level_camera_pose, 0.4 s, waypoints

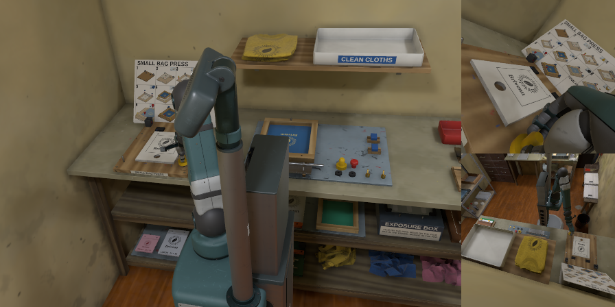R -263 933 1346, -9 99 15, -20 -16 97, 14, tips 15 30 124, 21 58 125, 4 59 125. Base. Camera 1004, -4 57 82, 100 7 0
R434733586491599515480484597014t500500500i500500500m500500500 B500500500

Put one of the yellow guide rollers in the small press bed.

R434736586491599515480484597000t501510497i500495498m500496499
